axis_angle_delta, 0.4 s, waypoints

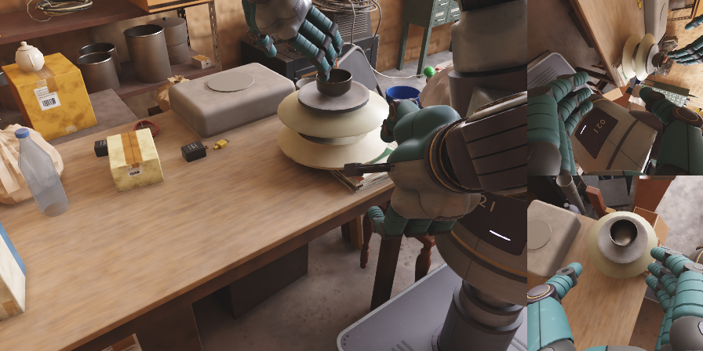R 226 -549 372, -55 -23 -80, -37 93 -1, 149, tips 0 -90 232, 37 87 235, 0 87 235, -37 88 235. L 357 -91 319, -38 -67 -64, -31 -56 77, 109, tips 0 70 232, 37 -67 234, 0 -68 234, -37 -68 234. Camera 847 293 749, -41 -70 -58, -84 54 -5

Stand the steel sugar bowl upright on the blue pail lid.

right position: 7.4 1.2 1.9; rotation: -0.10 0.34 0.94 8.7; gripper: 15.0; thumb: 0.0 0.0 0.0; index: 0.0 0.0 0.0; middle: 0.0 0.0 0.0; ring: 0.0 0.0 0.0
left position: 0.0 0.1 0.0; rotation: -0.08 -0.40 0.91 0.1; gripper: 11.0; thumb: 0.0 0.1 0.0
